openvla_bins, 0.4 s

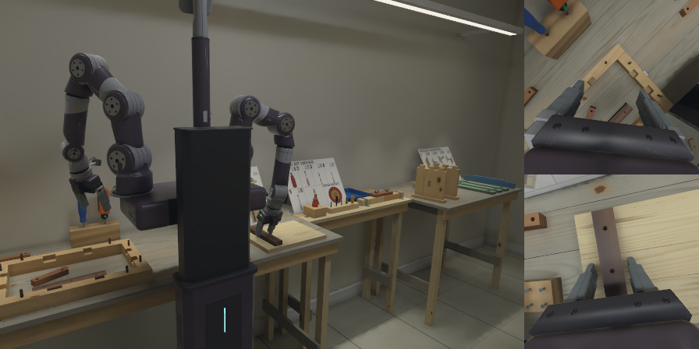R 8 250 1547, -26 81 53, 83 -9 55, 55. L -599 113 1279, 11 86 50, 93 8 -35, 94. Base. Camera 1414, 2 -98 -20

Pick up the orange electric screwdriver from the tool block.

128 105 123 128 128 128 150 128 128 128 128 128 128 255 128 128 128
